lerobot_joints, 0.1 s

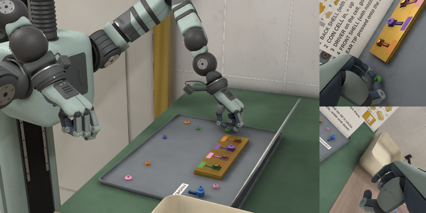R joints 162 60 50 116 74 -11 -38, 455 -307 175, 1 1 -100, 100 0 1, 10, tips 14 23 90, 14 56 92, 6 36 62, -8 34 55. L joints 139 36 32 115 36 8 -26, 530 214 12, 0 0 -100, -100 10 0, 5, tips 15 -26 90, 16 -50 92, 6 -37 58, -8 -34 52. Torso joints 518. Base. Camera 1019 -879 549, -52 78 -36, 84 55 -1
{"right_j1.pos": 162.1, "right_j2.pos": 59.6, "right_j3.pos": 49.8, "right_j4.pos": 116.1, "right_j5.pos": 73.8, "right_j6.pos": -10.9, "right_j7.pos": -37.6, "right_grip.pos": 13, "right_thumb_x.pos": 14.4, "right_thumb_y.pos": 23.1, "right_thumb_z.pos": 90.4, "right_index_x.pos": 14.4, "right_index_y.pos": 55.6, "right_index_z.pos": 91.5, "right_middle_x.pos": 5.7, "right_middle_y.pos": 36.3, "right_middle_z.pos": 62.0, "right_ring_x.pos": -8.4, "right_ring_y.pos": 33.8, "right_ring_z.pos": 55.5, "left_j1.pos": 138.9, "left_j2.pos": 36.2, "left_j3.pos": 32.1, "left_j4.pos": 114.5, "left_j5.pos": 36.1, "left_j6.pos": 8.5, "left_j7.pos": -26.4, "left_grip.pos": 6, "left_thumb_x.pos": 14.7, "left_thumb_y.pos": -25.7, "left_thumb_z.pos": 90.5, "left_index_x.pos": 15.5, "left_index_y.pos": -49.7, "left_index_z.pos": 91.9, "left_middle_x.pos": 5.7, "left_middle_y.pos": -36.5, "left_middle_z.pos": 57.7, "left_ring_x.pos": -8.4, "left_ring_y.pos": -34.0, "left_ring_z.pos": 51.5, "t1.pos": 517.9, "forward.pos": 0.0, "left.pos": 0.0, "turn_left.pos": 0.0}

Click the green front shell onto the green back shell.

{"right_j1.pos": 162.1, "right_j2.pos": 59.6, "right_j3.pos": 49.8, "right_j4.pos": 116.1, "right_j5.pos": 73.8, "right_j6.pos": -10.9, "right_j7.pos": -37.6, "right_grip.pos": 13, "right_thumb_x.pos": 14.5, "right_thumb_y.pos": 23.1, "right_thumb_z.pos": 90.4, "right_index_x.pos": 14.3, "right_index_y.pos": 55.6, "right_index_z.pos": 91.5, "right_middle_x.pos": 5.7, "right_middle_y.pos": 36.4, "right_middle_z.pos": 61.4, "right_ring_x.pos": -8.4, "right_ring_y.pos": 33.8, "right_ring_z.pos": 55.1, "left_j1.pos": 139.1, "left_j2.pos": 36.2, "left_j3.pos": 32.2, "left_j4.pos": 114.6, "left_j5.pos": 36.2, "left_j6.pos": 8.3, "left_j7.pos": -26.3, "left_grip.pos": 0, "left_thumb_x.pos": 15.4, "left_thumb_y.pos": -30.3, "left_thumb_z.pos": 88.6, "left_index_x.pos": 16.1, "left_index_y.pos": -45.5, "left_index_z.pos": 89.5, "left_middle_x.pos": 5.7, "left_middle_y.pos": -36.5, "left_middle_z.pos": 55.7, "left_ring_x.pos": -8.4, "left_ring_y.pos": -35.0, "left_ring_z.pos": 49.6, "t1.pos": 517.9, "forward.pos": -0.1, "left.pos": 0.0, "turn_left.pos": 0.0}
